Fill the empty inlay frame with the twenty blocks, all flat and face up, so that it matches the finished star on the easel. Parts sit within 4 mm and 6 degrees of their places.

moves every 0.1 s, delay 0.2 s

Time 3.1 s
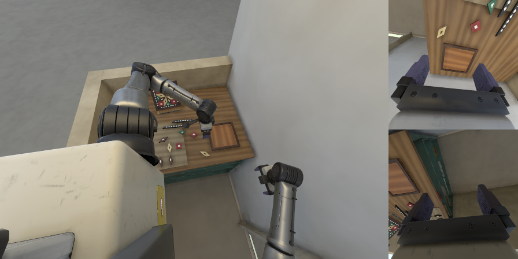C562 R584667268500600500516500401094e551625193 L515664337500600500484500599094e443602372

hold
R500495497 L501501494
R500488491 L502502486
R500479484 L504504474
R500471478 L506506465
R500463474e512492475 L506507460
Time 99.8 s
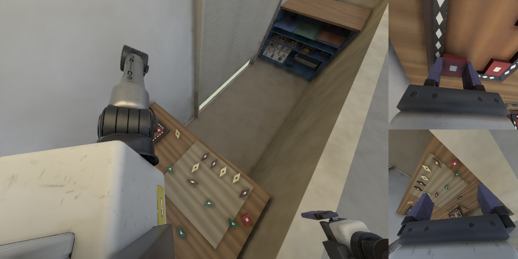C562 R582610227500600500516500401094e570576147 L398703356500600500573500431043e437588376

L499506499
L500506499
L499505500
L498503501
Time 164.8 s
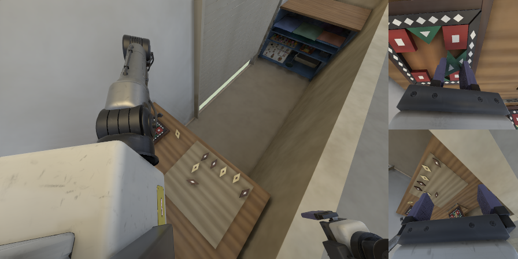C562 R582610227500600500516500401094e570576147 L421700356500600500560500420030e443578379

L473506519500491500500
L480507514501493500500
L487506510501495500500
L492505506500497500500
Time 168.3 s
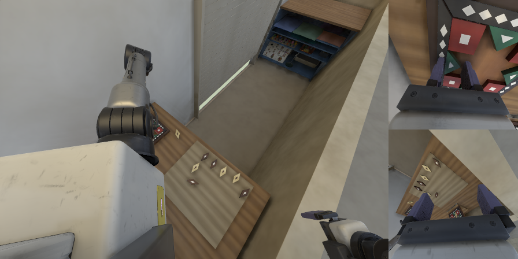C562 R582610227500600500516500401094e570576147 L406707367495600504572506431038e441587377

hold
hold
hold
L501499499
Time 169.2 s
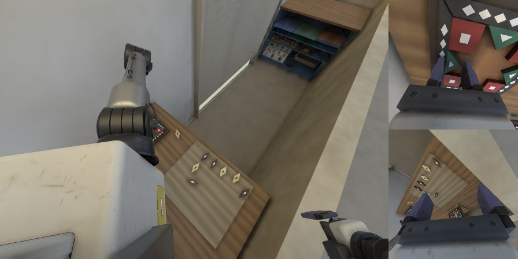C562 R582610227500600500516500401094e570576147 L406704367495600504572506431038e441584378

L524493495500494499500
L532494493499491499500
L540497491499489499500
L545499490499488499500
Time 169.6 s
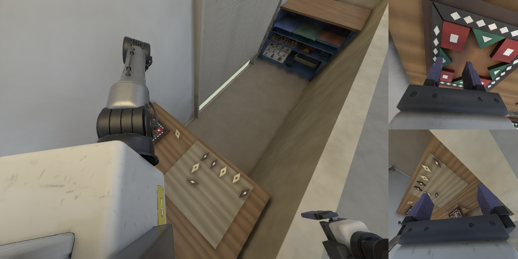C562 R582610227500600500516500401094e570576147 L416701365496600503578505438044e443578379

L547500489500488499500
L547500490500488498500
L546500490499488498500
L546500490499488499500
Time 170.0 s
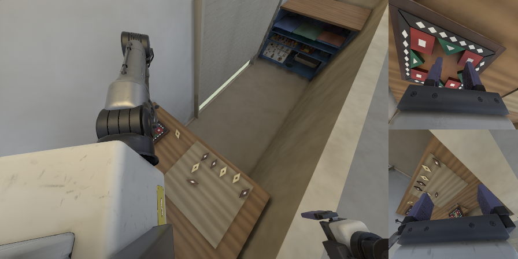C562 R582610227500600500516500401094e570576147 L433700361497600503587504451044e445575379

L547500490499488499500
L546501489499487499500
L541502490499488499500
L536504492500490499500
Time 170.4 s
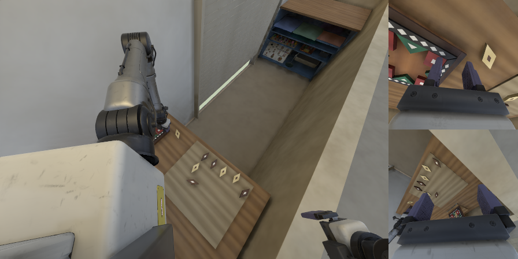C562 R582610227500600500516500401094e570576147 L453700356499600501595501468044e446577379

L529505494500493499500
L522506495499495500500
L514505497500496500500
L508504498
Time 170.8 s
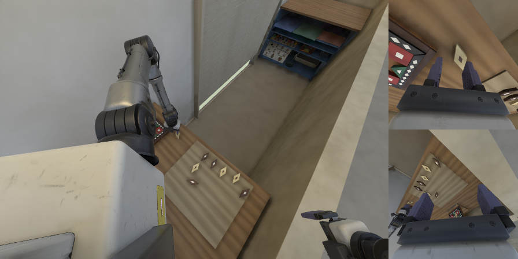C562 R582610227500600500516500401094e570576147 L469702353500600500598500481044e448582379

L503502499500499500500
hold
hold
hold
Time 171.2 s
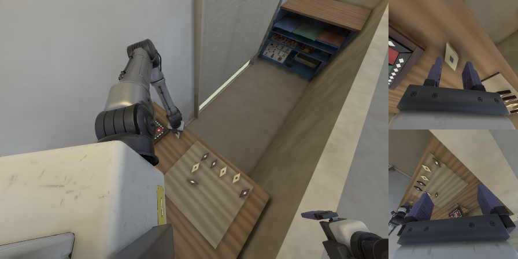C562 R582610227500600500516500401094e570576147 L471703352500600500599500484044e449583379

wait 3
L498510499
L496520498
L497519498
L499511499
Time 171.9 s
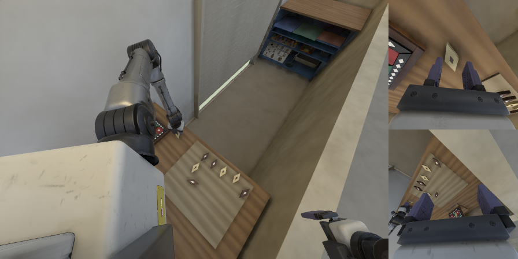C562 R582610227500600500516500401094e570576147 L470708352500600500599500484044e449587378

L500506501500500499500
L500504500e504502500
hold
hold
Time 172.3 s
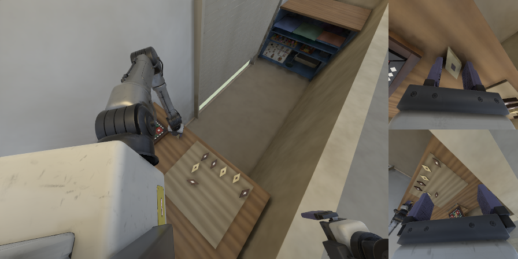C562 R582610227500600500516500401094e570576147 L470711352500600500599500484044e450590378

hold
L499500500500500500460
L500500500500500500460
L500500500500500500460
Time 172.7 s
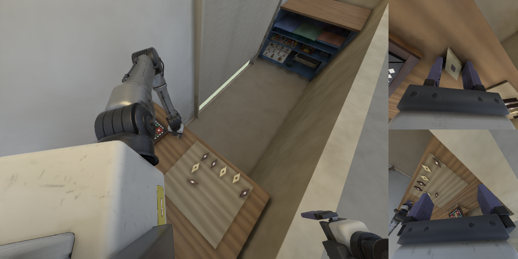C562 R582610227500600500516500401094e570576147 L470711352501600500599499484044e450590378

L500500500500500500462
L500500500
hold
hold
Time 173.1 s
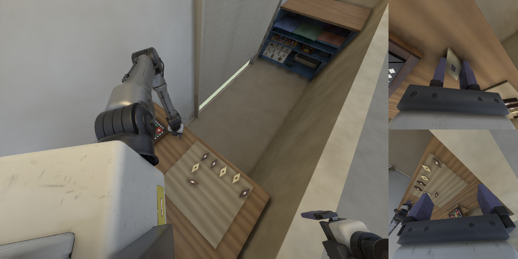C562 R582610227500600500516500401094e570576147 L470711352501600500599499484030e450590378

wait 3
L500493500
L499485500
L493481500500499500500
L484481499500498500500
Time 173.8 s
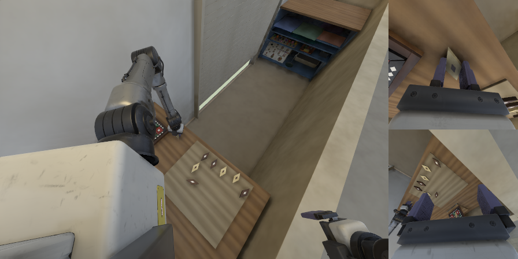C562 R582610227500600500516500401094e570576147 L469707352501600500599499484030e450587378

L473482498500497501500
L465485497500496500500
L457491496500495500500
L451497496500495500500
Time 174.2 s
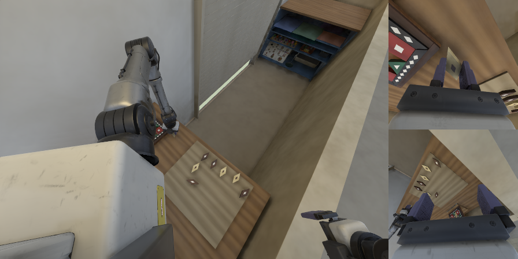C562 R582610227500600500516500401094e570576147 L457700351500600500599500489030e447579379

L449500496499494500500
L450501496499494500500
L455502496500495501500
L461504496501496501500
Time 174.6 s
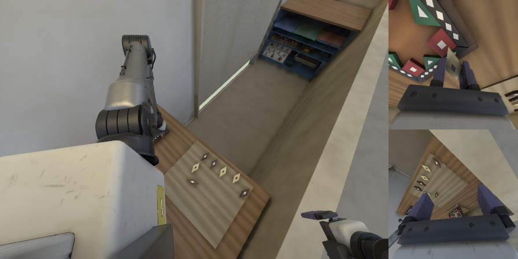C562 R582610227500600500516500401094e570576147 L438700349500600499600500496030e445578379

L469506497500496500500
L476507498500497500500
L484506499
L491504499500499500500
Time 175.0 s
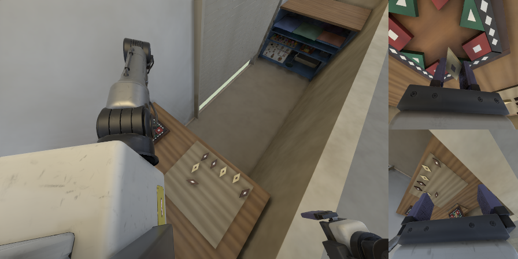C562 R582610227500600500516500401094e570576147 L423703348500600500600500502030e443582378

L496502500
hold
hold
hold
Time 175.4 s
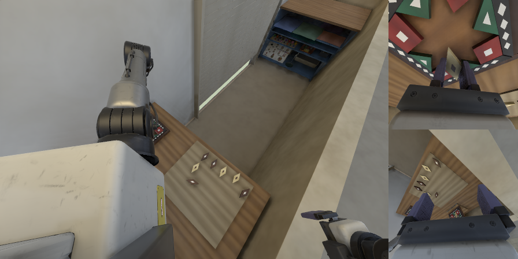C562 R582610227500600500516500401094e570576147 L421704348500600500600500503030e442584378

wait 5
L500502499
L500504499
L500506499
L500506500
L501505499
